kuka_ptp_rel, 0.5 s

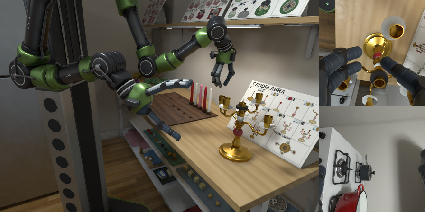R joints 10 -36 141 0 -63 0, 437 -286 342, 97 -18 -14, 14 -2 99, 126, tips 0 -75 146, 12 74 147, -12 74 147. L joints -14 17 109 -32 -102 -135, 556 152 314, -2 -3 -100, 71 70 -4, 25, tips 0 20 144, 12 -21 145, -12 -21 146. Torso joints 816. Base. Camera 504 -754 535, -23 90 -36, 97 25 0

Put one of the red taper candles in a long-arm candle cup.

R: PTP_REL {A1 -0.12, A2 0.04, A3 -0.02, A4 -0.10, A5 -0.03, A6 0.12}
L: PTP_REL {A1 14.96, A2 -5.78, A3 2.99, A4 4.35, A5 6.95, A6 -5.49}
L: GRIP(30.6)
L: SET_thumb({thumb_x 0.0, thumb_y 3.1, thumb_z 2.1})
L: SET_index({index_x 0.0, index_y -2.3, index_z 0.9})
L: SET_middle({middle_x 0.0, middle_y -1.9, middle_z 1.1})
